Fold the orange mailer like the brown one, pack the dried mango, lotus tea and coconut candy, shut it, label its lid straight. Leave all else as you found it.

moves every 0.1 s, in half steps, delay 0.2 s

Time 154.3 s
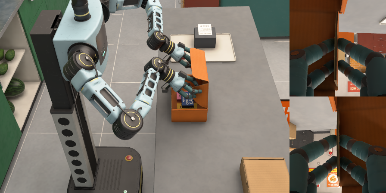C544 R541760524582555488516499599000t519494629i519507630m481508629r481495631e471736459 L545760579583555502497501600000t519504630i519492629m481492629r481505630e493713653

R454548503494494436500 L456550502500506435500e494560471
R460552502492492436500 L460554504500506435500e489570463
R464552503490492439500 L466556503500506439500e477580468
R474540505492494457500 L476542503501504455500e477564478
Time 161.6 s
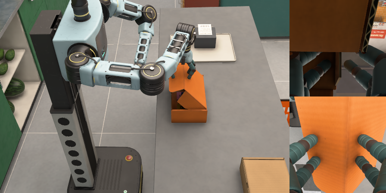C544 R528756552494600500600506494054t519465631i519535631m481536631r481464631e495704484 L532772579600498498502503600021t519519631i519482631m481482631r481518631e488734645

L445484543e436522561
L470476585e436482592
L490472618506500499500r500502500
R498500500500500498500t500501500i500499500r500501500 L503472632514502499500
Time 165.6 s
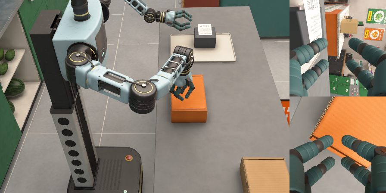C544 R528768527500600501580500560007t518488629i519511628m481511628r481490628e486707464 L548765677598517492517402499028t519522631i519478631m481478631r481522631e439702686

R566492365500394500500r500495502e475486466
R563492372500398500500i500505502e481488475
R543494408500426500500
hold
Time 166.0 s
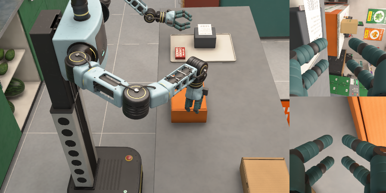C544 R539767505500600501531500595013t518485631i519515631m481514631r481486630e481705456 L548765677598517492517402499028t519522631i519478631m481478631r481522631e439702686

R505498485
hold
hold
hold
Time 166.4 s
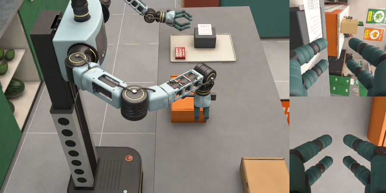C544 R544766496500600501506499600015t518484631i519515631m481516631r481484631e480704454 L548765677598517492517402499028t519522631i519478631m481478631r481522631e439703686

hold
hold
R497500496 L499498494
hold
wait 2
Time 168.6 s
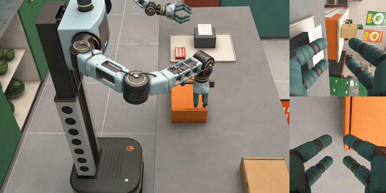C544 R545766515500600500506500600015t518484631i519516631m481516631r481484631e481704474 L549765696598517492517402499028t519522631i519478631m481478631r481522631e440703706

hold
L511530504
L527564513
L540588519
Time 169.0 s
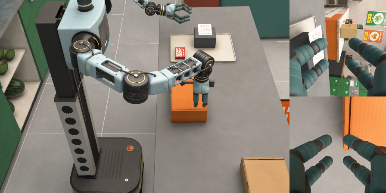C544 R545766516500600500506500600015t518484631i519516631m481516631r481484631e481704474 L549765696598517492517402499028t519522631i519478631m481478631r481522631e440703706

L550590517
L567568509
L582542501
L587516495
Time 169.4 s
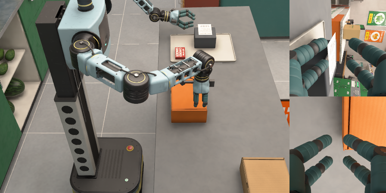C544 R545766516500600500506500600015t518484631i519516631m481516631r481484631e481704474 L556779699598517491517401499028t519522631i519478631m481478631r481522631e451710704

L578504493
L552500496
hold
hold
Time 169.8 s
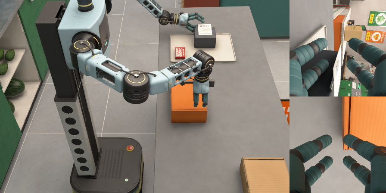C544 R545766516500600500506500600015t518484631i519516631m481516631r481484631e481704474 L570783699598517491517401499028t519522631i519478631m481478631r481522631e463717699

L500496498t500494500i500505500m500505500r500495500
hold
Lt500494500m500505500r500495500
Lt500494500i500505500m500505500r500495500
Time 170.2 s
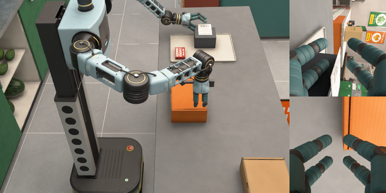C544 R545766516500600500506500600015t518484631i519516631m481516631r481484631e481704474 L572783699598517492517402499024t519520631i519480631m481480631r481520631e465718697

Lt500494500i500505500m500505500r500495500
Lt500494500m500505500r500495500
Lt500494500i500505500m500505500r500495500
Lt500494500i500505500m500505500r500495500
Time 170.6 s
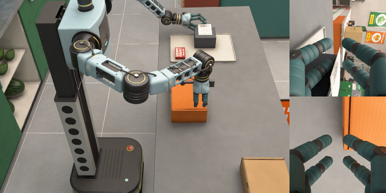C544 R545766516500600500506500600015t518484631i519516631m481516631r481484631e481704474 L573783699598517492517402499011t519512631i519486631m481486631r481514631e465718697

Lt500494500m500505500r500495500
Li500505500m500505500r500495500
Li500505500m500505500r500495500
Li500505500m500504500
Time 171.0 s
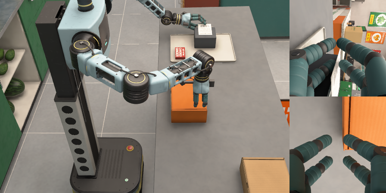C544 R545766516500600500506500600015t518484631i519516631m481516631r481484631e481704474 L572783699598517492517402499000t519505631i519490631m481491631r481509631e465718697

Lt500496498i500503498m500504498r500496498
Lt500495498i500505497m500505497r500494497
L500492498
L498468498
L498440498i500505498
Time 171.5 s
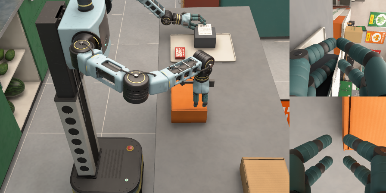C544 R545766516500600500506500600015t518484631i519516631m481516631r481484631e481704474 L572783699598517492517402499000t519504631i519492631m481493631r481507631e465718697

L496418501
L496414501i500504498r500496498
L498436498t500497498
hold
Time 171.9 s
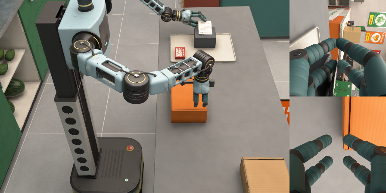C544 R545766516500600500506500600015t518484631i519516631m481516631r481484631e481704474 L572776699598518492518402499000t519504631i519491631m481493631r481506631e461714700

hold
hold
hold
hold
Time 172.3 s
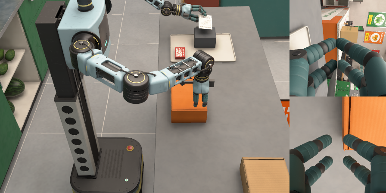C544 R545766516500600500506500600015t518484631i519516631m481516631r481484631e481704474 L572768699598518492517402499000t519504631i519491631m481493631r481506631e458711702

Lt500498499i500504498
hold
L496498501
hold
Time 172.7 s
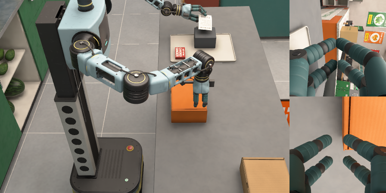C544 R545766516500600500506500600015t518484631i519516631m481516631r481484631e481704474 L572768699598517492517402499000t519504631i519491631m481493631r481506631e458711702

hold
L498498498502500500500
hold
hold
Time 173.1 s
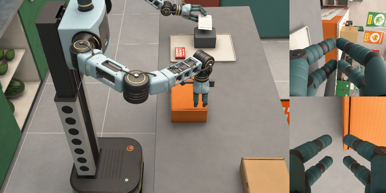C544 R545766516500600500506500600015t518484631i519516631m481516631r481484631e481704474 L572768699598517492517402499000t519504631i519491631m481493631r481506631e458711702

hold
L488480468i500503498
L480466437500500498500
L471466402499500496500
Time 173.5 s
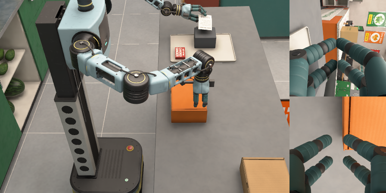C544 R545766516500600500506500600015t518484631i519516631m481516631r481484631e481704474 L572768699598517492517402498000t519504631i519491631m481493631r481506631e458711702

L465478382i500503499
L463492373499500496500
L462498369499500496500
L462500369501500496500e527510491
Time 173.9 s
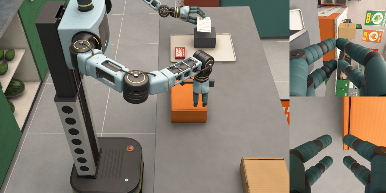C544 R545766516500600500506500600015t518484631i519516631m481516631r481484631e481704474 L568763684598516493516401499000t519504631i519491630m481493631r481506631e454709703

L460498369501500496500
L460498369501500496500i500504499
L461500371499500496500
L460500369499500496500
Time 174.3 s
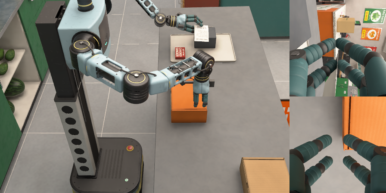C544 R545766516500600500506500600015t518484631i519516631m481516631r481484631e481704474 L562763662599514493513401498000t519504631i519491630m481493631r481506631e456710702

L463500371499500496500
L463500371499500496500e565538459
L463500371499500496500e570542450
L460498369499500496500e572546439
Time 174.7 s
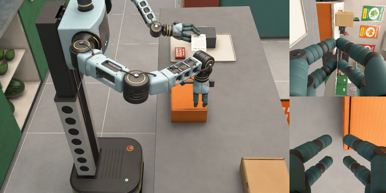C544 R545766516500600500506500600015t518484631i519516631m481516631r481484631e481704474 L556764641599512494511401499000t519504631i519491631m481493631r481506631e464715699

L460498369499500496500e570550431
L460498369499500496500
L461500371499498496500
L461500371501498496500
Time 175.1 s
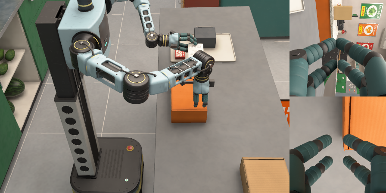C544 R545766516500600500506500600015t518484631i519516631m481516631r481484631e481704474 L550764622599510494510400499000t519504631i519491631m481493631r481506631e475722690

L461500371501500496500
L461498371499500496500
L461498371499500496500e535550383
L461500371499500496500e528544379
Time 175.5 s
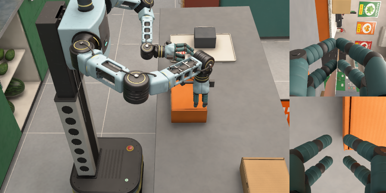C544 R545766516500600500506500600015t518484631i519516631m481516631r481484631e481704474 L543764598600507495507400499000t519504631i519491631m481493631r481506631e485732674

L461500371499500496500e519540374
L461500371499500496500e508536374
L462498379499500496500
L471498414
